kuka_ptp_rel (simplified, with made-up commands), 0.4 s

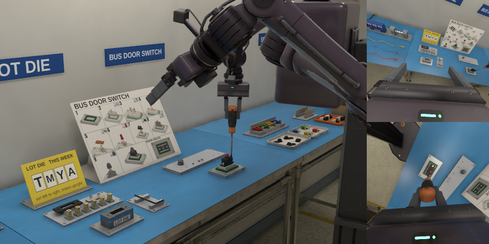R joints 113 49 -121 130 -70 3 -124, 356 -185 1111, 0 0 -100, 93 36 0, 31. L joints 113 147 -67 132 -83 34 -99, 255 463 1328, 73 -23 -64, -16 -97 16, 110. Torso joints 918. Base. Camera -199 1287 1510, 44 -86 -26, -89 -46 0

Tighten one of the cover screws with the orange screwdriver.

R: PTP_REL {A1 -0.56, A2 -0.08, A3 -0.31, A4 -0.49, A5 0.37, A6 -0.54, A7 -0.45}
R: GRIP(21.7)
L: PTP_REL {A1 0.00, A2 -0.06, A3 -0.02, A4 0.01, A5 0.03, A6 -0.04, A7 0.06}
